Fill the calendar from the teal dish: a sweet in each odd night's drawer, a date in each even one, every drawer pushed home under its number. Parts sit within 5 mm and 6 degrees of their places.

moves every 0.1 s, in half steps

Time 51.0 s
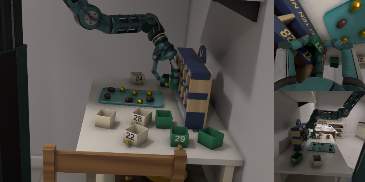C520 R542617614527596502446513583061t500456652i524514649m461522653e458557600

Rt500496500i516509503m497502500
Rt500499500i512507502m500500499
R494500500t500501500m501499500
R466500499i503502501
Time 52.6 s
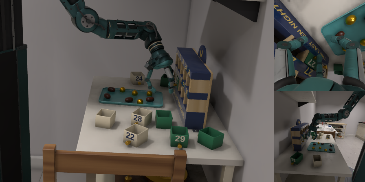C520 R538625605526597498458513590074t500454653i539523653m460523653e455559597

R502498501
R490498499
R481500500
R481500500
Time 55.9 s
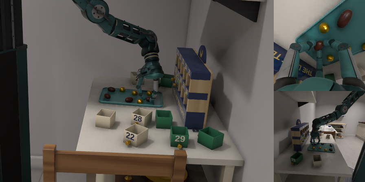C520 R524639612500600500461500592026t500480653i519511653m480511653e464551603

Rt500503499i499499500m502499499
Rt500506497i495497497m507496497
Rt500508497i494497496m509495496
R500498500
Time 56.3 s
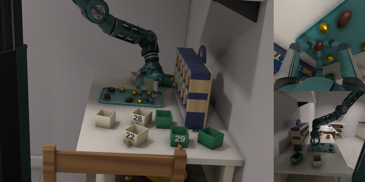C520 R524639612500600500461500592024t500480652i517510652m481511652e464551603

R500482500i494497498
R501466498500504500500m507496497
R499468489501524498500
R498480480499546497500
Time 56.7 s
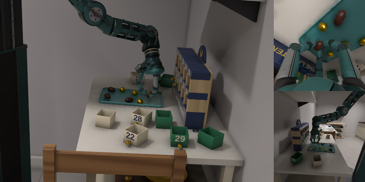C520 R523634611501600500471500596024t500481652i517510652m481511652e461553602

R496492473501562498500
R497494472501568496500
R496494467501572496500
R494494466503572497500
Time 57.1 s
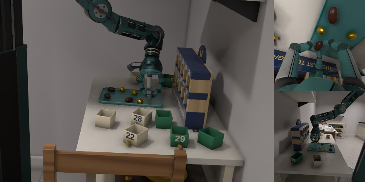C520 R523633605503600500520499598024t500481652i517510652m481511652e467550600

R493494466503570497500
R493494466503570497500
R494494466505570497500
R497496465505572497500
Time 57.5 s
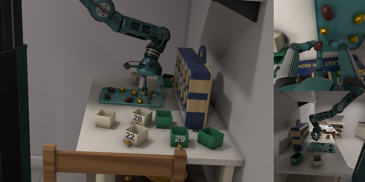C520 R521632598506600501564495576024t500481652i517510652m481511652e470548596

R499498466505572497500
R499498466505570497500
R498498468507570498500
R498498468506570500500
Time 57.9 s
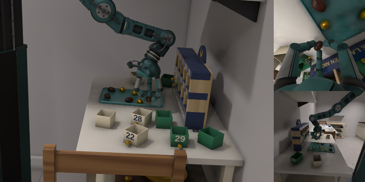C520 R521631591508600501593492535024t500481652i517510652m481511652e472547589

R499498466506570502500
R501498466506570502500
R503496467506570502500
R503494467505570504500
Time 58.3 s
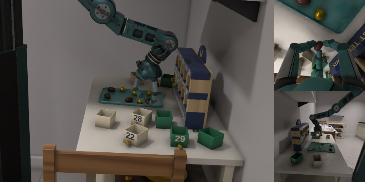C520 R521631584507600501599493486024t500481652i517510652m481511652e473547581

R501492466505570504500
R498492468503570503500
R496490467503570505500i494496497m506495497
R494488466503572505500t500506498m506495497
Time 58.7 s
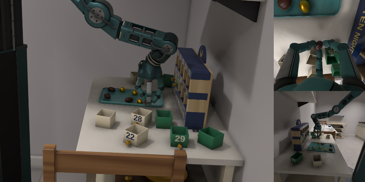C520 R521629578504600500580497440024t500481652i517510652m481511652e471550574

R493486466503572503500m506495497
R488488466503570503500m506495497
R486488466501570503500m506495497
R484492465501570503500m506495497
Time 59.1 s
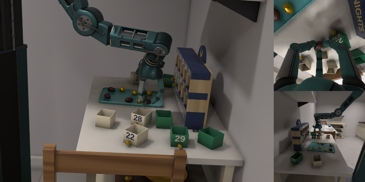C520 R519626571503600500540499409024t500480653i517510652m481511652e462556568

R484494465502572501500m506495497
R486494466502572501500m506495497
R486496468501570503500m506495497
R487498470501570503500m506495497
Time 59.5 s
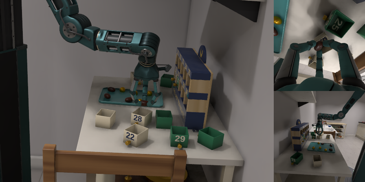C520 R516625564501600501491501400024t500480653i517510652m481511652e452562566

R488498473499564502500m506495497
R491500478499556502500m506495497
R493500483500542500500m506494497
R495502490500528500500i495496497m506494497
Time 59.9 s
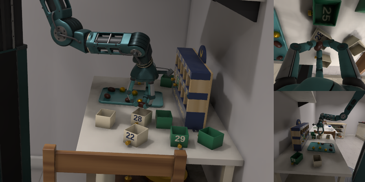C520 R514625560501600501456501410024t500480653i517510652m481511652e444566566

R497500495500514500500m506494497
Ri495496497m506494497
R501500498498502499500m506494497
Rm506494497
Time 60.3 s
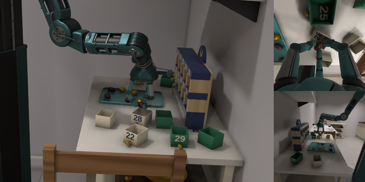C520 R514625559501600500452500412024t500480653i517510652m481511652e443566567

Rm506494498
Rm506494498
Rt500507497m506494497
Rm506494497
Rm506494497
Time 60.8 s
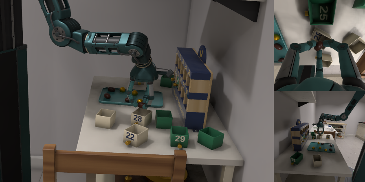C520 R514625559501600500452500412024t500481653i517510652m482511653e443567567

R503504503502498501500t500506498i495496498m506494497
R507510504501498503500m506494497
R507518504m506494497
R502524501i495496498m506494497
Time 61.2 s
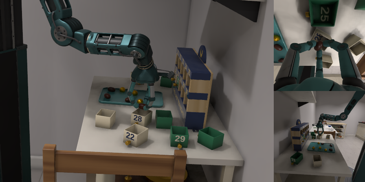C520 R515627560500600500453500412024t500480653i517510652m482511653e445566566

R500522500t500507497m506494496
R500514500t500505498i496497498m504495498
R500506500t500502499i499499499m501498499
Rt500499500i501500500m499500500
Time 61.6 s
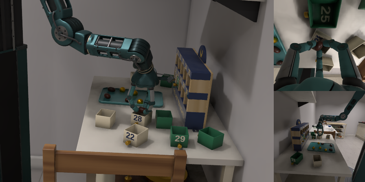C520 R515630560500600500453500412024t500480653i518510652m481511653e445566566

Rt500499500i501501500m499501500
Rt500498500i502501500m498501500
Rt500497500i502501500m497501500
Rt500497500
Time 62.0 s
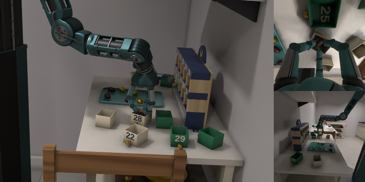C520 R515630560500600500453500412028t500479653i520511652m480511652e445566566

Rt500497500i500500499m497502501
R500498500t500495500i501501500m495503501
R500490500t500488500i506504500m490506501
R500480500500504500500t500482500i512507501m484509500
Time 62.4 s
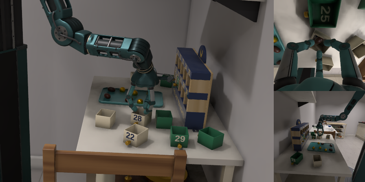C520 R515630560500600500453500412037t500472652i522512652m476514653e445566566

R498478493506524502500t500482500i515509501m484509500
R495482484511548504500t500488500i514508501
R491488476517564506500t500495500i509505500m495503500
R487492475520570505500
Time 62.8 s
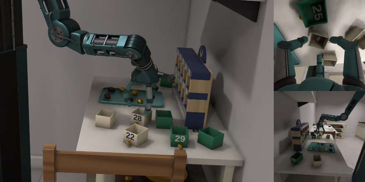C520 R514626557498600508430504429073t500455652i538522653m461523653e442567566

R487496475520572503500
R487498477519572500500
R489498477518566498500
R487500481514558496500
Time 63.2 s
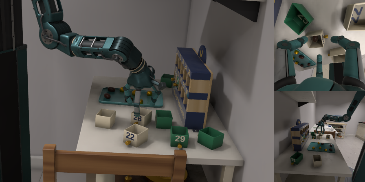C520 R511625553505598521405511472074t500455652i539523653m461523653e433570567

R490500486510542497500
R494500492507528498500
R497500495503514499500
R499502497501506498500
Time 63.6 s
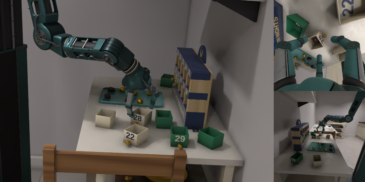C520 R510625551512596525401514495074t500455652i539523653m461523653e429571569

R500502500
R500500500500500500500
hold
hold
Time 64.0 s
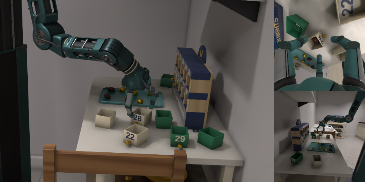C520 R510625550513596525401514496074t500455652i539523653m461523653e428571569

R499520502499500502500
R498538506
R498544506
R499538502
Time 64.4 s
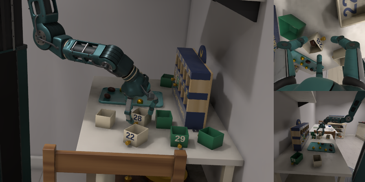C520 R510632551512596525401513496074t500455652i539523653m461523653e428571569

R500526500
R500516500
hold
R500502500
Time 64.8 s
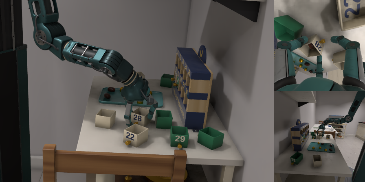C520 R510635551512596525401514496074t500455652i539523653m461523653e429571569

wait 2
Rt500506500i495497500m505497500
Rt500511500i491495500m509495500
Rt500504499i495497499m505497499
Rt500508498i489494497m511494497
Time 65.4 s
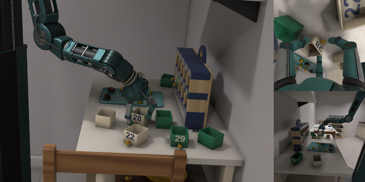C520 R510635551512596525401513496062t500460652i532519652m465520653e429571569

Rt500512496i485491495m517490494
Rt500513497
R500492500t500515497i490494497m518490495
R500478500i496497499
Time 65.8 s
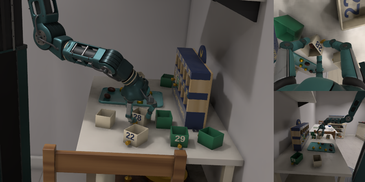C520 R510634551512596525401513496048t500462652i517510648m466519652e429571569

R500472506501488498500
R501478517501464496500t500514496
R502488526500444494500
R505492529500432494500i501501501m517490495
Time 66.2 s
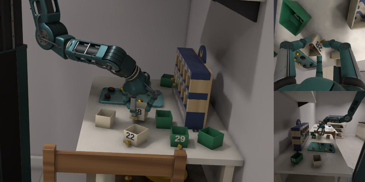C520 R510630555508596527406516469047t500462652i517510647m466519652e431570567

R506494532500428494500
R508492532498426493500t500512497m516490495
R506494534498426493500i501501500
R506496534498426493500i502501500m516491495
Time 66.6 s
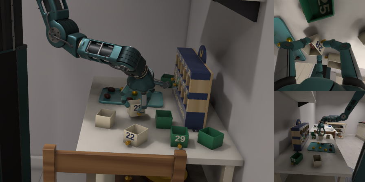C520 R511629562498596527435519426048t500462652i518510648m466520652e441567563

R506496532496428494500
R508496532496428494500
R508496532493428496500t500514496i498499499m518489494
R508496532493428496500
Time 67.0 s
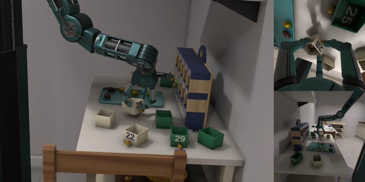C520 R512628568489598519481517403049t500462652i518510648m466520652e453561562

R508496532491428495500
R510498533489428494500
R510498533487428495500
R511498531486428497500
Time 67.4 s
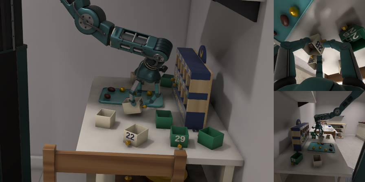C520 R514628574486599505532509406048t500462652i517510647m466520652e464554567

R511500529486428497500
R511500529486428497500
R508500526484428497500
R509502524484428497500
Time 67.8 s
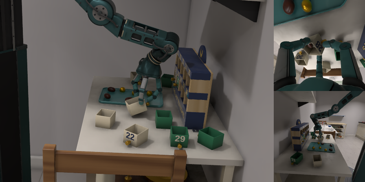C520 R516628579491599488575499434048t500462652i517510647m466520652e473548575

R506504521484430499500
R506502519484430499500
R504502514485444499500
R502500507492470499500
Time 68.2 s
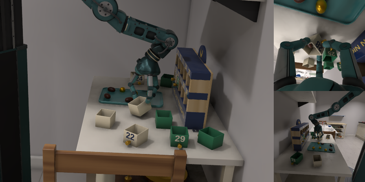C520 R518629583500597475596493472048t500462652i517510647m466520652e475545585

hold
hold
hold
R500500500
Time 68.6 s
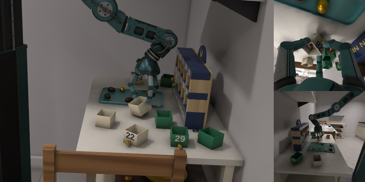C520 R518629582500597475596493473048t500462652i517510647m466520652e474546586

R499500502500496500500
R502502507494472500500
R502506511487446502500
R503506516482432502500
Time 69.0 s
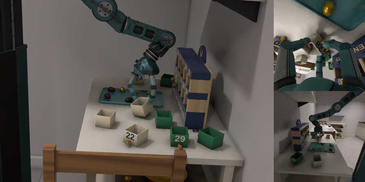C520 R518630584506595470600493498048t500462652i517510647m466520652e473546589

R505504516480430504500
R507500517480428504500
R510496520481428506500
R511492518483430507500
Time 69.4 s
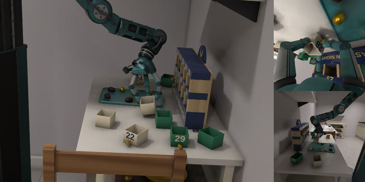C520 R521629588520591464588500548048t500462652i517510647m466520652e468550596

R513488517483430507500
R510486514483430507500
R510484514483428507500
R512482515485428506500
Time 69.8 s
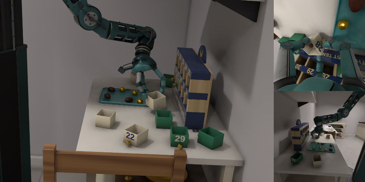C520 R523626591533589468553511584048t500462652i517510647m466520652e458557599

R512480515487428506500
R513480513489428507500
R513482511489428507500
R513482511491428508500
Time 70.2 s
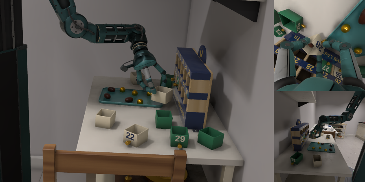C520 R527622594542589480505519598048t500462652i517510647m466520652e446565595

R515482511494428506500
R514482509496434507500
R513486506496442505500
R511490504499458504500
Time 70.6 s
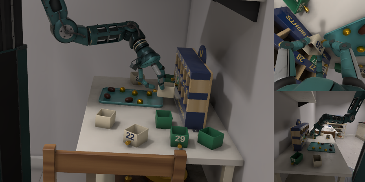C520 R529619596543590497461521590048t500462652i517510647m466520652e437569589

R507494504499472502500
R504498501500484500500
R502500501
hold
